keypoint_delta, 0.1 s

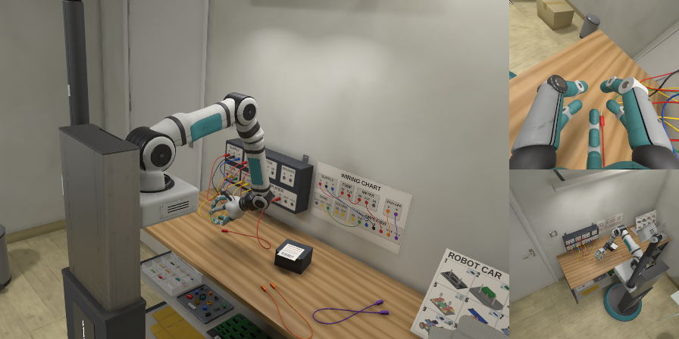R -95 790 1604, -73 53 43, 64 33 69, 43, tips 0 -30 146, 28 -9 147, 17 24 146, -17 24 147, -28 -9 146. Base. Camera 1688, 3 34 94, 100 -9 0

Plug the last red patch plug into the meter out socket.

R506528534507525455486515463t500500500i500500500m500499500r500499500l500500500 B500500500
